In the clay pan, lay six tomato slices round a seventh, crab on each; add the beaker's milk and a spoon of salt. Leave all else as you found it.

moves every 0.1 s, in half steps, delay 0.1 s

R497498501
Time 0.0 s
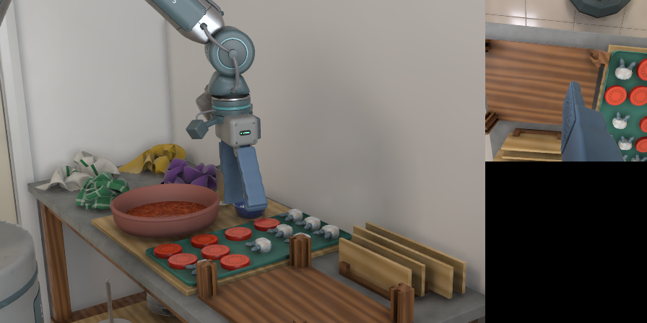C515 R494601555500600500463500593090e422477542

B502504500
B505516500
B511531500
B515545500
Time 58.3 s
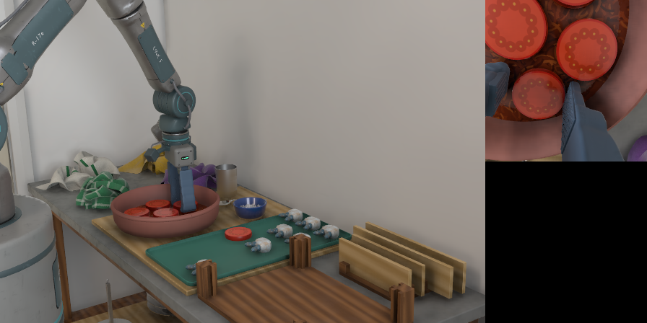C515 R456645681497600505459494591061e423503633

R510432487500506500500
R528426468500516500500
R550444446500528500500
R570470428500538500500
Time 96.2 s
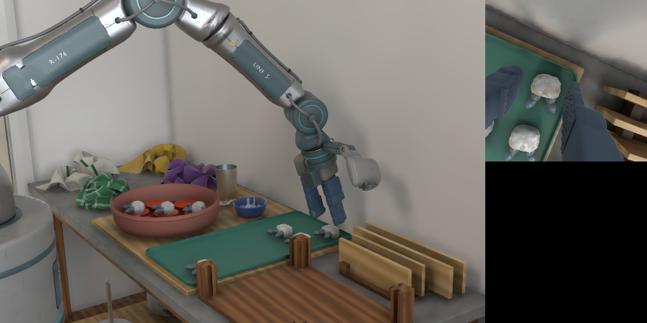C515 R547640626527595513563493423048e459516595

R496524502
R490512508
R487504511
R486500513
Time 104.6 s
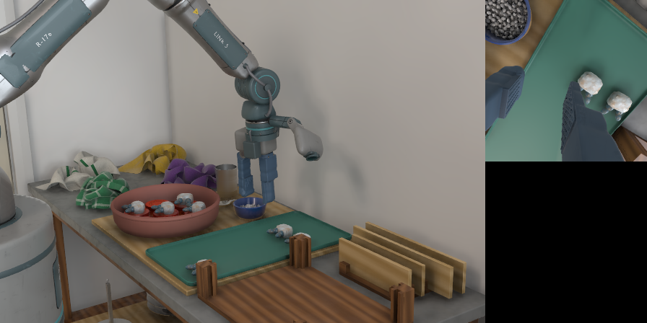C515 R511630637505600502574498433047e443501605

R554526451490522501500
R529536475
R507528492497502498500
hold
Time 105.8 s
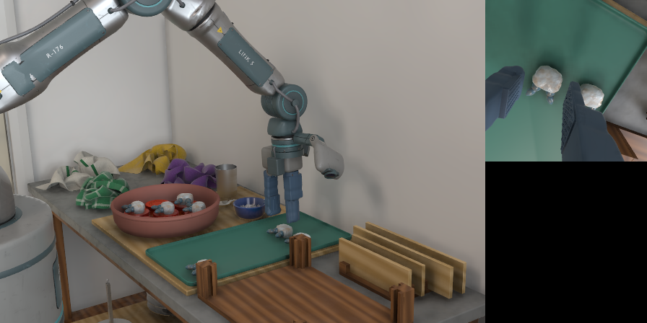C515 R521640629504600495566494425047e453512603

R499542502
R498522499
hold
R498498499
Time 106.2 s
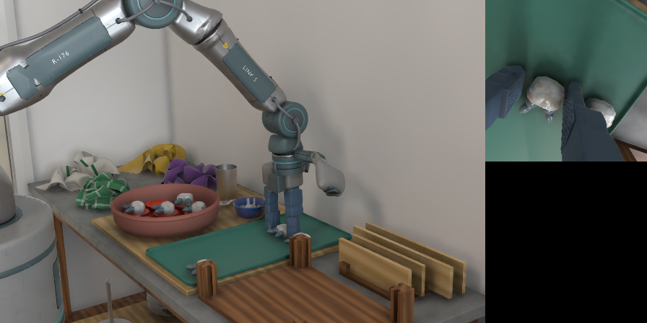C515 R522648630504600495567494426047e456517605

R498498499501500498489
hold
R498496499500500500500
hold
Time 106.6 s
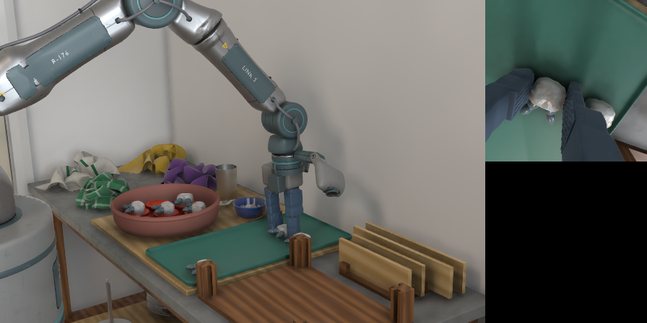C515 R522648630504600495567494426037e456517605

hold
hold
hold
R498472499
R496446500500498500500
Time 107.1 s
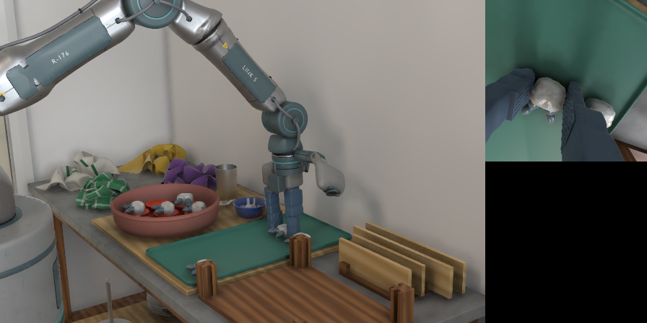C515 R522647630504600495567494426037e456517605

R485422503500494500500
R465420508500490500500
R437438516500482500500
R411464522500472500500
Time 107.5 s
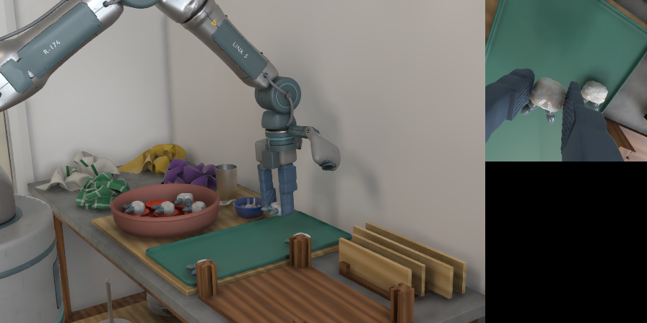C515 R517633631505600496571494430037e450508603

R396486527501466503500
R393494528501466503500
R392498527501466503500
R390498526500464500500
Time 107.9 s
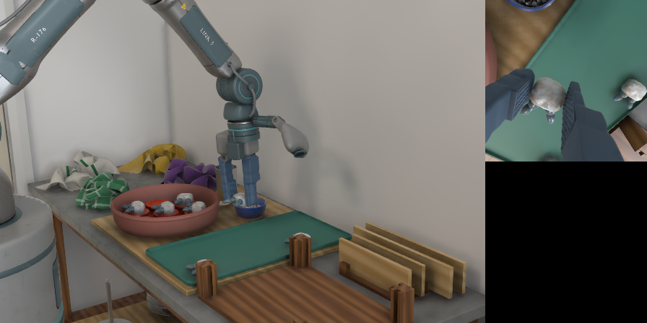C515 R497630636505600497585494448037e439497605

R390498526500464500500
R392498527500464500500
R394498526501466503500
R400500525501468503500
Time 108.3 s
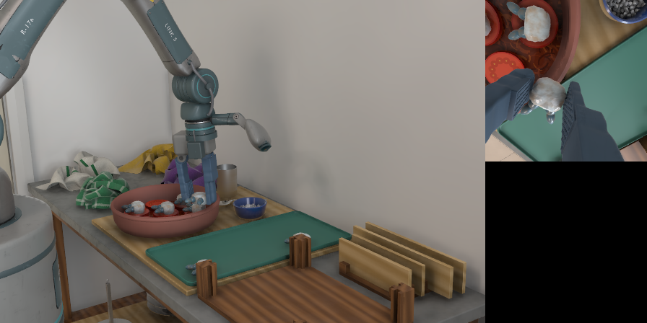C515 R474630641507600498595493471037e427489608

R427510518502478501500
R457520510502488501500
R483516502
R496506500499498502500
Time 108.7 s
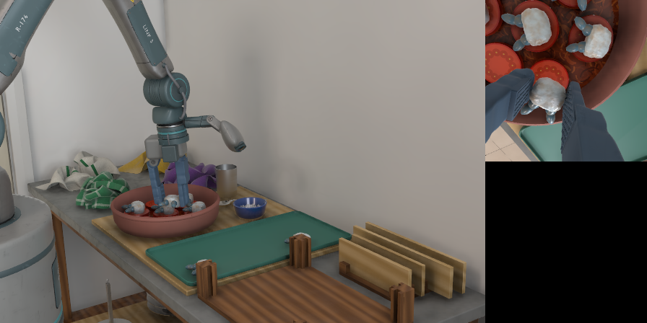C515 R461633644506600499599494485037e421487612

hold
hold
R498518496
R498538496
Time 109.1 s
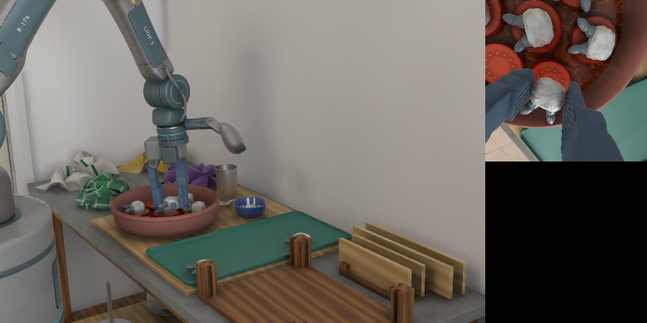C515 R461634645506600498599494485037e421488613

R499542497
R500528500
R498512499503500499500
hold
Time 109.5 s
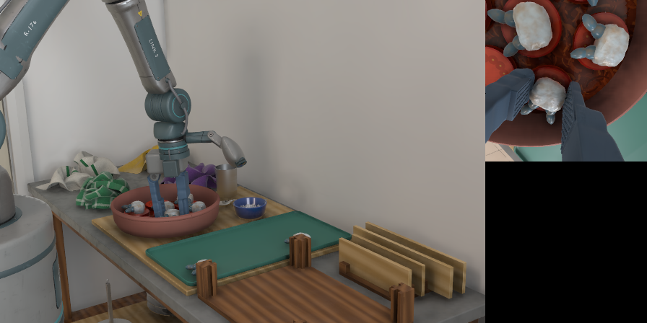C515 R461642645506600498599494485037e425492616

hold
R499498497
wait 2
R499498497500500500507
hold
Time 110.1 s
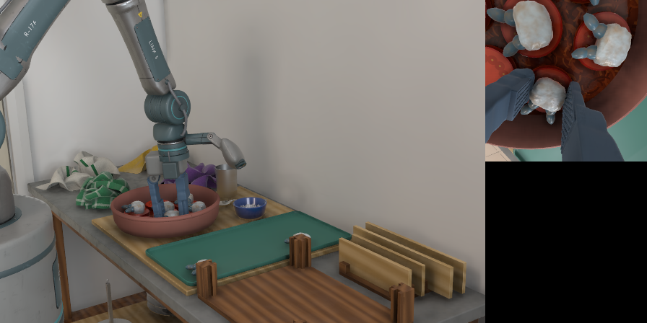C515 R461642644506600499599494485037e426492616

hold
hold
R498482499
R499458497
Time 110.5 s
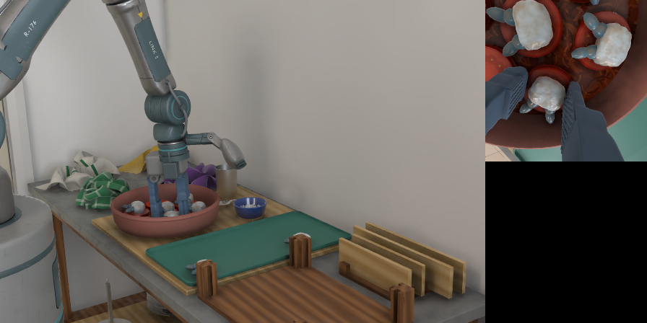C515 R461642644506600499599494485044e426492616

R504442481500508500500
R512442451500520500500
R520458422500534500500
R527480402500542500500
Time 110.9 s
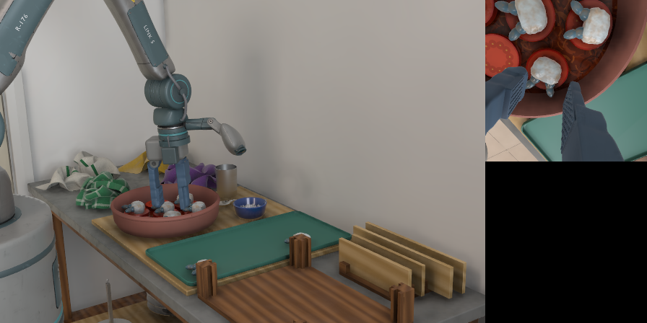C515 R463632639506600499597494476044e422486610

R528494393499546502505
R530498393499546502500
R530498390500546500500
R530498390498546499500
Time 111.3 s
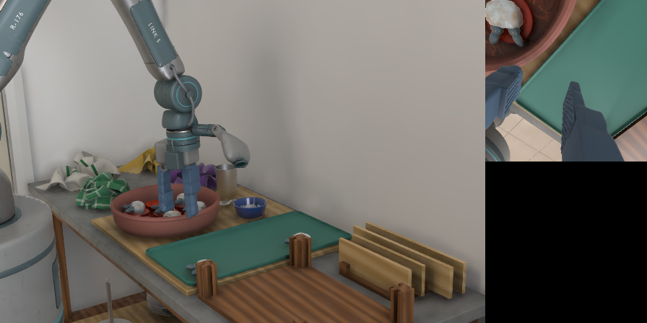C515 R469630618504600498585495447049e424483598

R529498392498548499500
R530498393498548499500
R529502394497546498500
R529508399496544500500
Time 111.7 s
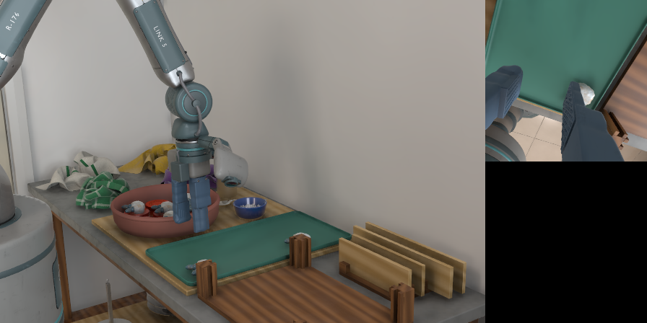C515 R476630596503600497562495422049e428483587

R520520422497534501500
R513532454498520499500
R504532481
hold
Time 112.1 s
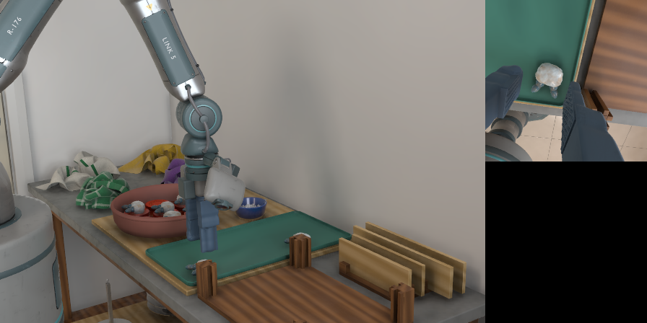C515 R480635582502600495545495411049e434486579

hold
hold
hold
hold
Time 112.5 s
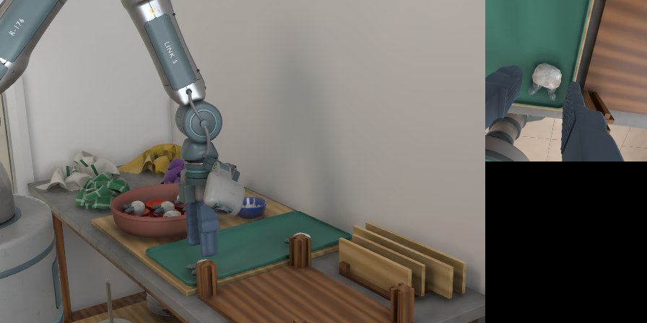C515 R480636582503600495545494411049e436487579

R499498502
R498500503
hold
hold
hold
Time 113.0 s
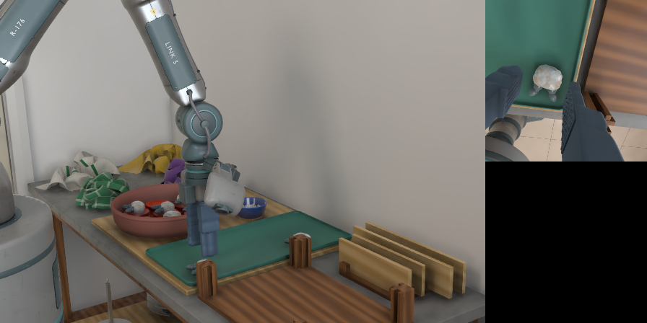C515 R480637583503600495545494411049e436487579

R500516500500498500500
R500536500500496500500
R500542500500496500500
R499532502
R494518506
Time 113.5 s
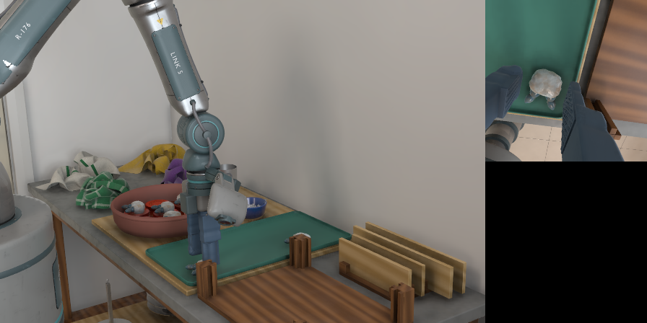C515 R481643582502600495547494412049e441491580

R490508513
R491502516502500501500
R491498516
hold
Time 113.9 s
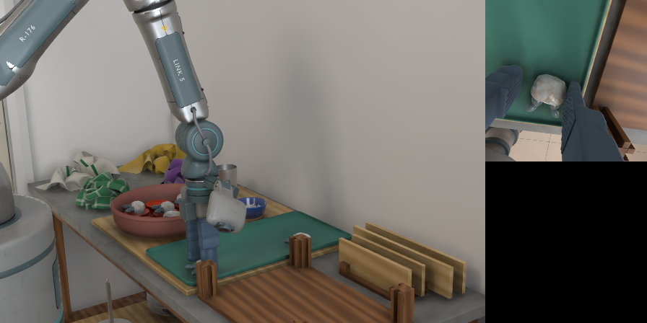C515 R479646585502600495547494412049e443493581

hold
hold
R498500499
R499504497
R499508497
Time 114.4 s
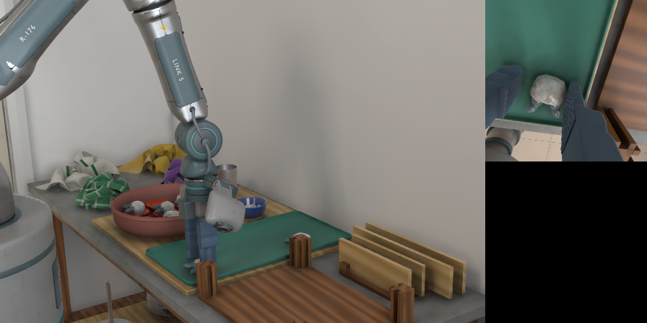C515 R479646585502600495547495412049e443493582

R498508499
hold
R497500501
hold
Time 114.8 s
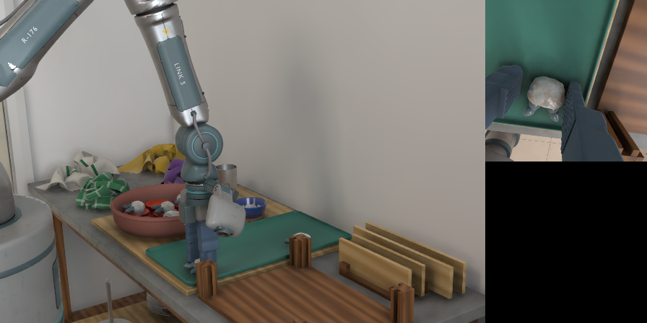C515 R479647585502600495547495412049e444494582

R498498499500500500486
hold
hold
hold
R497498501
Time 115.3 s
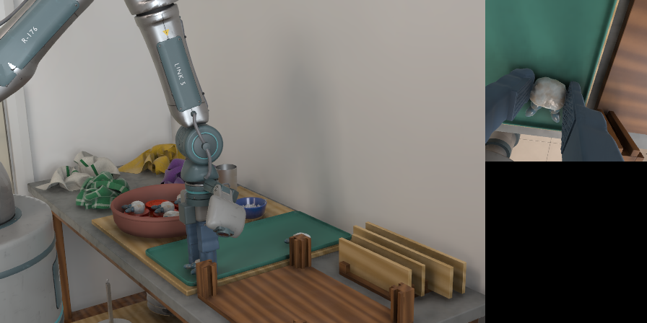C515 R479647585502600496547495412036e444494582

hold
hold
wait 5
R497474501
R496446502498498499500
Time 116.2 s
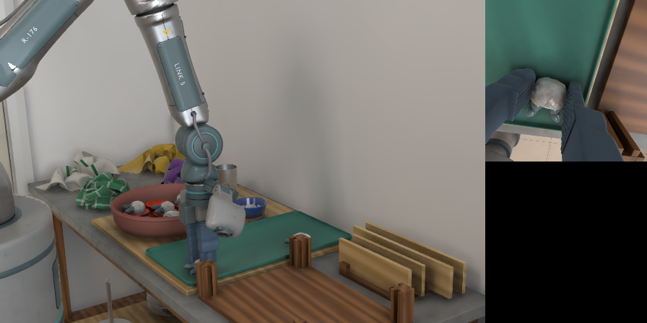C515 R479648585502600495547495412036e444494582

R493424512498494499500
R484422528498488499500
R470440555500478500500
R456464579500468500500
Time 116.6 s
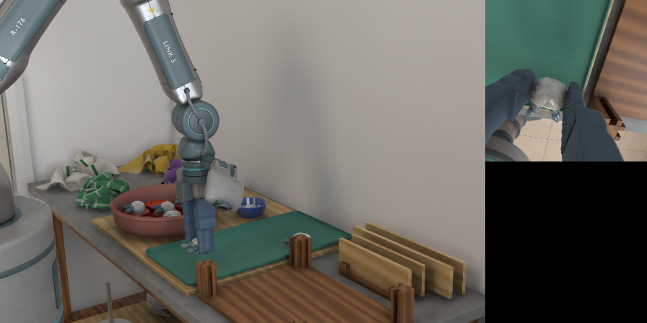C515 R478635588503600495551494414036e434485582

R450486594502460501500
R446494596502458501500
R446498596502458501500
R445498598502458501500
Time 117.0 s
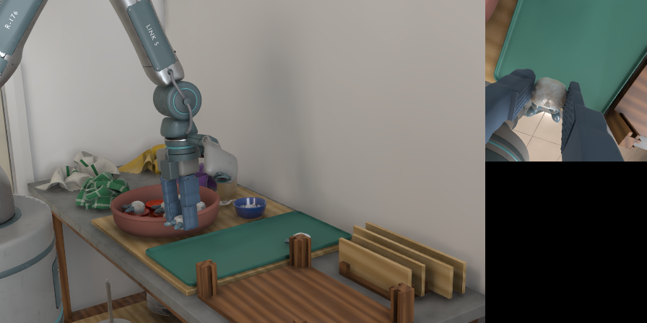C515 R468630605504600496571494430036e425481591

R447500599502458501500
R447500599502458501500
R447500599502458501500
R448498597502458501500
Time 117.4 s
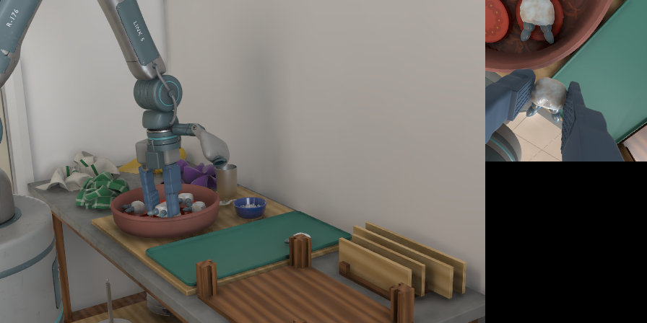C515 R457630624505600496588494453036e419481601

R449498595503460499500
R451502587503462499500
R465512563502472501500
R480522535502484501500
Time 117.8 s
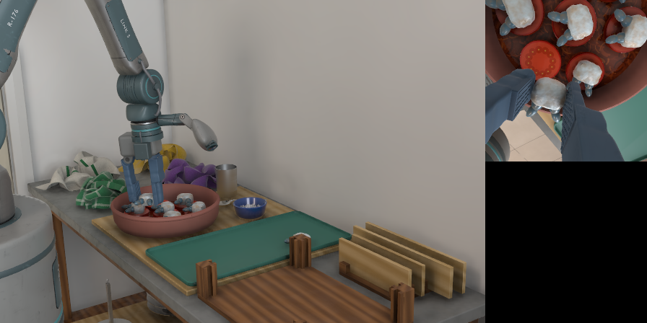C515 R447630643507600498598493480036e412482611

R493518512502494501500
R496506502
hold
hold
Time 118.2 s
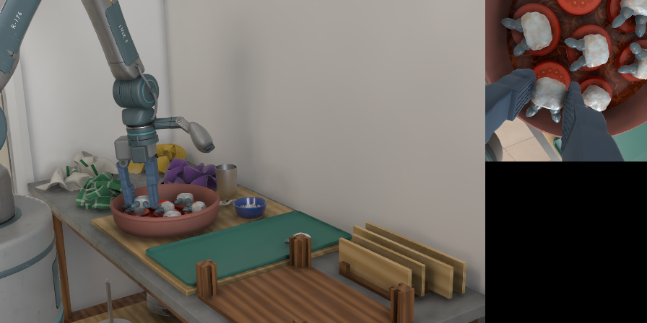C515 R444634648506600498599494487036e412485616

hold
hold
R500498496
hold
hold
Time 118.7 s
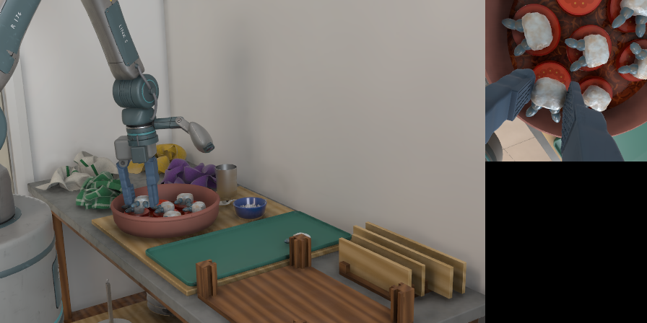C515 R444634648506600499599494487036e413485615

hold
R499518497
R501538498500502500500
R501542498
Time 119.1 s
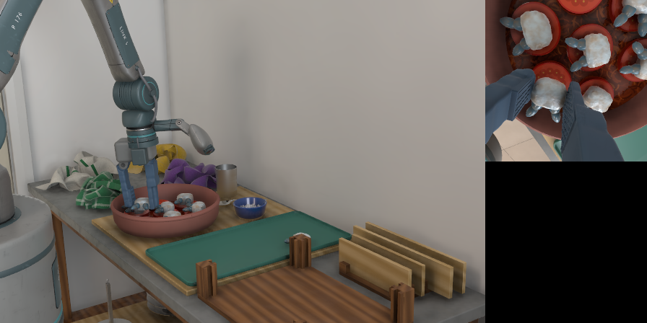C515 R444636648506600499599494487036e413485616

R501528498
R498512496
R498502496
hold
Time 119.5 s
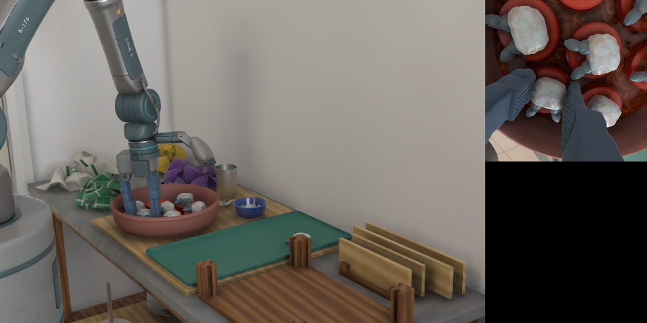C515 R445642648506600499599494486036e417490620

hold
R498498499500500500508
hold
hold
R499498497
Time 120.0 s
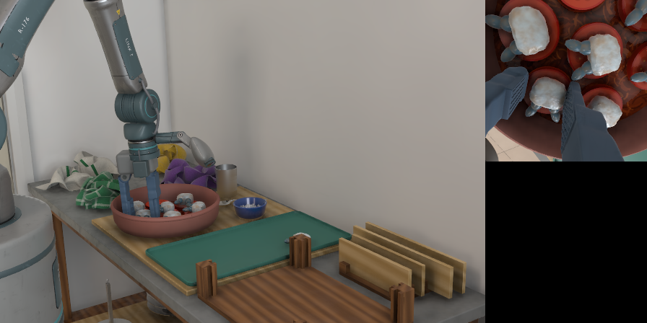C515 R445642648506600498599494486044e417490620

R499494497
R502470497
R506446494500502500500
R532440484501508498500
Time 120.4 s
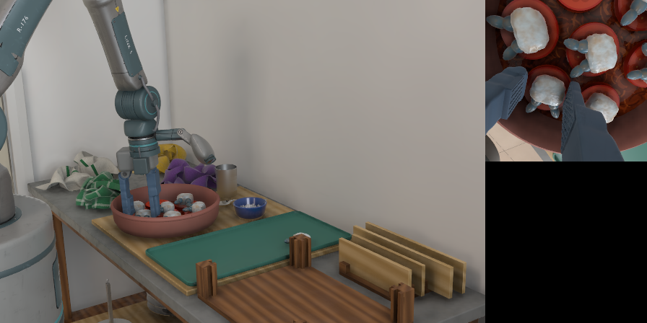C515 R445638648506600498599494486044e416489619

R563452472500516500500
R589472462502522501500
R601488457500524500505
R605498455500526500500
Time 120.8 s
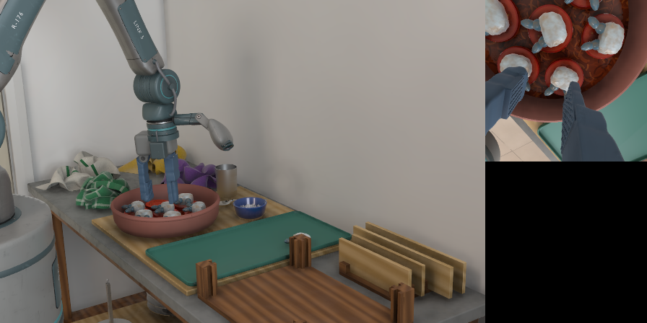C515 R459631643505600499597495475044e417484611

R606498458498526499500
R605498455498526499500
R605496455499524497500
R605498455499526497500
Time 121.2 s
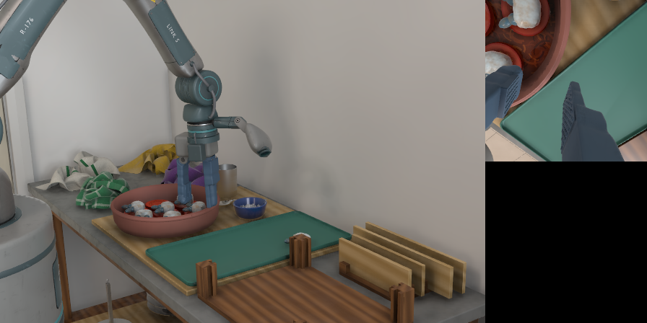C515 R481631634504600497590495458049e428489606

R604498457499526497500
R606498458499526497500
R606498458499524497500
R604498457498524499500
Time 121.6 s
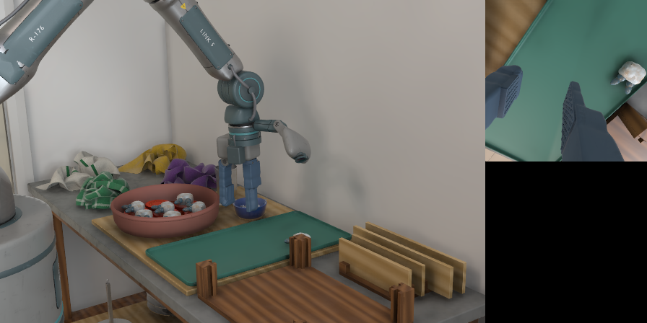C515 R503631626504600497581495442049e439495601

R604498457498526499500
R601502457499526497500
R592510461499522497500
R562524474499514497500
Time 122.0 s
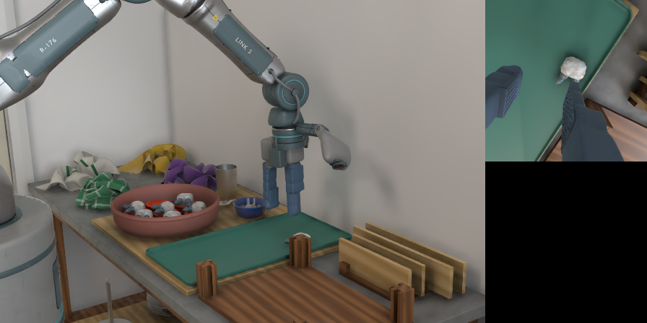C515 R524631618503600496570495428049e450505597

R530534488499508497500
R506526497
hold
hold
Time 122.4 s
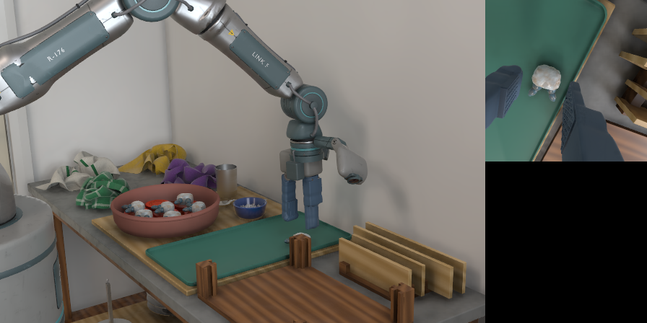C515 R531637615504600495566494425049e457513596

hold
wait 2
R498498503
hold
R496496502
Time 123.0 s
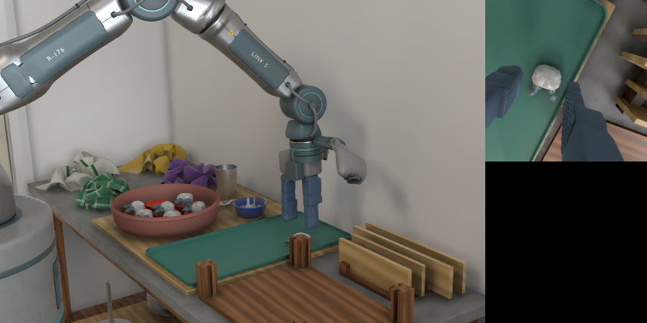C515 R531637615504600495566494425049e456513596

R497496501
hold
hold
R498520499
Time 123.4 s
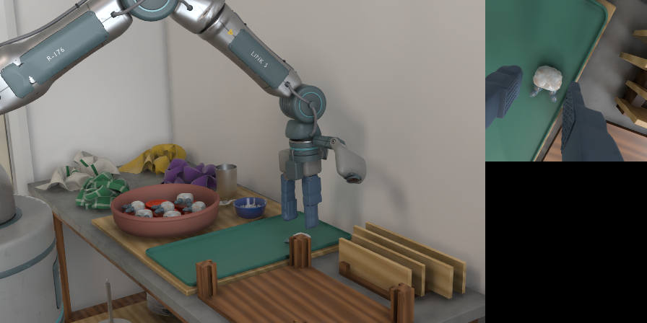C515 R531637616504600495566494425049e456513596

R498540499500498500500
R498546499
R496532502
R491516507
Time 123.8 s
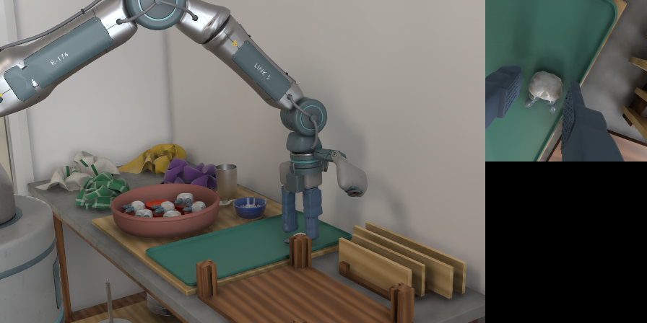C515 R531644616504600495567494426049e459517597

R486506513
R484498516
R485498514
R490498508
